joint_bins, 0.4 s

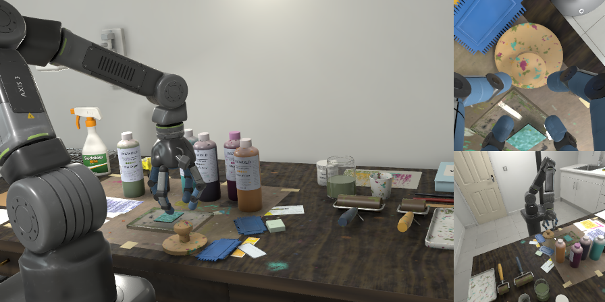R joints -74 35 -85 122 -139 -61 58, 404 15 98, 1 1 -100, 1 100 1, 53, tips 0 -34 147, 34 0 147, 0 34 147, -34 0 147. Camera -646 -629 532, 87 42 -26, 42 -90 -8

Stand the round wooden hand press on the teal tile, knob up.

129 126 130 134 129 134 124 89 128 128 128 128 128 128 128 128 128 128 128 128
